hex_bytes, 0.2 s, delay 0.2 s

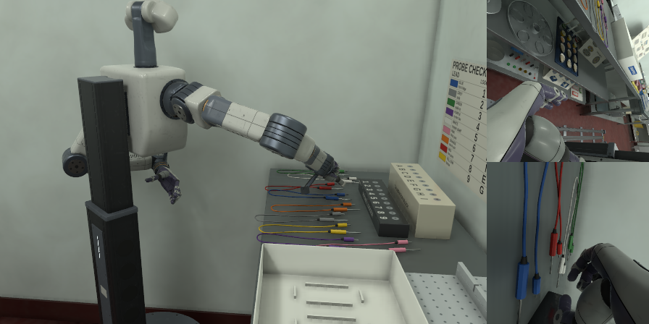R 349 536 1414, 77 57 28, -34 0 94, 11, tips 17 28 106, 18 64 107, 6 44 74, -10 41 66, -21 39 60. L -299 576 1449, -24 3 -97, -87 -46 20, 96, tips 15 12 123, 21 -106 124, 4 -106 125, -13 -107 122, -28 -104 102. Base. Camera 591, 0 31 95, 100 -1 0

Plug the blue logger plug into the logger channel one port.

8087FF809800800800E29800800800800800800800800800800800800800800800800800800800800800000800800800800800800800800800800800800800800800800800800
